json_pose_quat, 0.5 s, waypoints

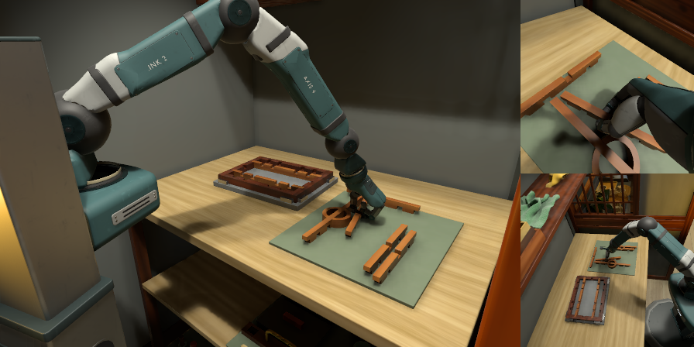R 486 -456 24, 40 30 -87, -9 -93 -37, 4, tips 16 32 123, 16 59 123, 7 44 72. Base. Camera -347 -526 452, 86 37 -36, 38 -92 -3
{"arm": {"position": [0.486, -0.456, 0.024], "rotation": [0.174, -0.963, 0.082, -0.191], "gripper": 0.004, "thumb": [0.016, 0.032, 0.123], "index": [0.016, 0.059, 0.123], "middle": [0.007, 0.044, 0.072]}, "base": [0.000, 0.000, 0.000]}

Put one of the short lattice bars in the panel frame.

{"arm": {"position": [0.486, -0.454, 0.039], "rotation": [0.175, -0.963, 0.077, -0.189], "gripper": 0.000, "thumb": [0.016, 0.043, 0.121], "index": [0.018, 0.050, 0.121], "middle": [0.007, 0.044, 0.066]}}
